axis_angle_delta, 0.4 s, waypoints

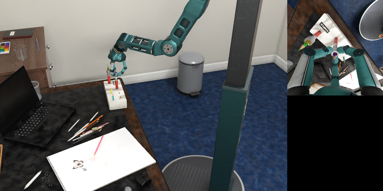R 559 -46 151, 7 6 -100, -81 59 -2, 15, tips 0 -16 150, 13 8 150, -14 8 149. Base. Camera -239 1485 1145, 32 -77 -56, -93 -37 -1

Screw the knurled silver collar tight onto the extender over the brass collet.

position: 0.1 0.3 0.0; rotation: 0.06 0.98 0.16 0.2; gripper: 0.0; thumb: 0.0 1.7 -1.0; index: -2.3 -1.1 -1.5; middle: 2.2 -1.0 -1.3
base: 0.0 0.0 0.0
